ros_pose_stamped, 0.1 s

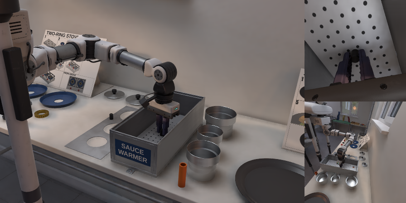R 563 -339 904, 0 0 -100, 22 98 0, 15. Base. Camera -304 -757 1445, 81 43 -41, 48 -88 2
pose: {position: {x: 0.5626, y: -0.3389, z: 0.9036}, orientation: {x: 0.109, y: 0.994, z: -0.001, w: 0.000}}
gripper: {position: 0.0153}
base: {forward: 0.0000, left: 0.0000, turn_left: 0.000}

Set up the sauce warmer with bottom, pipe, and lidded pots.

gripper: {position: 0.0303}
base: {forward: -0.0002, left: -0.0003, turn_left: 0.000}
